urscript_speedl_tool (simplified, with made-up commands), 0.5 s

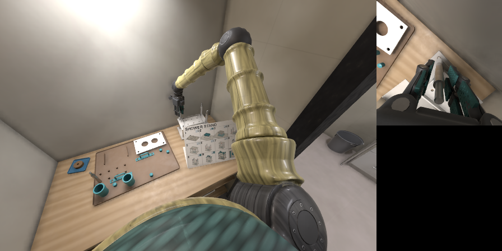R -74 635 831, 0 100 0, 66 0 75, 34. Base. Head -36 43. Camera 828, 0 68 73, 100 0 0

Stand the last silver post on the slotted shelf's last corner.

speedl(in_tool([0.002, -0.043, -0.146, 0.00, 0.00, 0.00]), a=5)
rq_move(179)
set_base([0.000, 0.000, 0.000])
set_head([0.00, 0.00])
